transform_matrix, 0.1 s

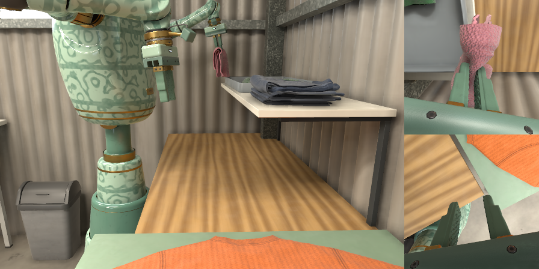R 343 -351 1147, 14 -1 -99, -4 -100 1, 32. L 289 604 1300, 19 5 -98, -98 8 -19, 9. Base. Camera 606 -1060 1229, -23 94 -23, 97 24 0
right matrix: 0.989 -0.039 0.140 0.343 -0.037 -0.999 -0.013 -0.351 0.140 0.008 -0.990 1.147; gripper: 0.032
left matrix: -0.065 -0.979 0.192 0.289 -0.996 0.076 0.049 0.604 -0.063 -0.188 -0.980 1.300; gripper: 0.009
base: 0.000 0.000 0.000

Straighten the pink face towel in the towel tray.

right matrix: 0.989 -0.039 0.139 0.343 -0.037 -0.999 -0.013 -0.351 0.140 0.008 -0.990 1.147
left matrix: 0.079 -0.982 0.170 0.283 -0.997 -0.074 0.036 0.603 -0.023 -0.172 -0.985 1.296; gripper: 0.005
